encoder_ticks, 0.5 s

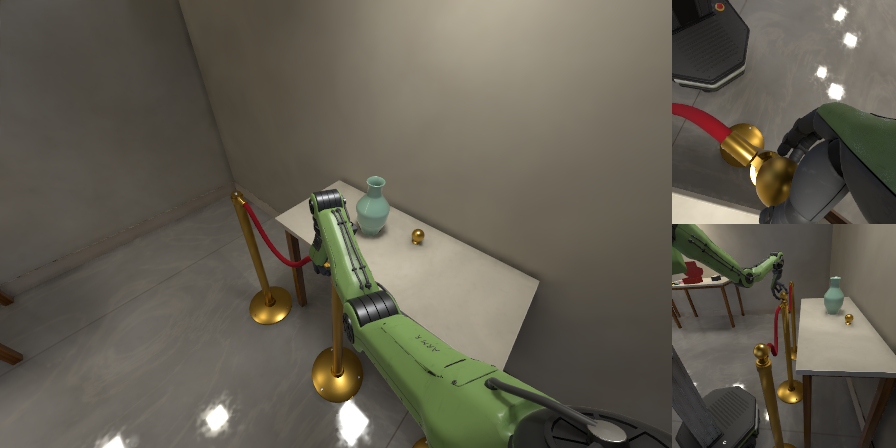R joints 45 -3 63 -108 -105, 605 -169 947, 18 -54 -82, -24 79 -57, 57, tips 15 10 125, 24 83 125, 6 83 125, -10 40 66. Torso joints 785. Base. Camera 130 -24 1547, 71 -21 -67, -28 -96 0
2557,2011,2766,822,850,57,15,10,125,24,83,125,6,83,125,-10,40,66,785,0,0,2048

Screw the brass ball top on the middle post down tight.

2478,2027,2913,754,161,58,15,11,125,24,83,125,6,83,125,-10,40,66,785,0,0,2048
